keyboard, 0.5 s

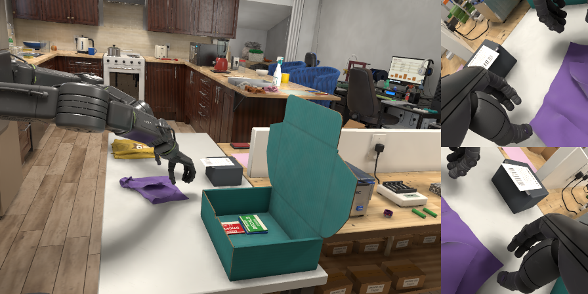R -94 451 994, 1 100 1, 75 -1 66, 28, tips 12 19 105, 18 60 105, 4 60 105, -11 60 102, -24 61 92. L -162 449 1131, 2 100 0, -100 2 -2, 28, tips 13 -19 105, 17 -60 105, 3 -60 105, -11 -61 102, -23 -62 92. Base. Camera 1302, 3 31 95, 100 -9 0

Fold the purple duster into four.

R> a1 f4 w1 L> f4 s2 x1 middle 0 1 0 ring 0 1 0 little 0 1 0
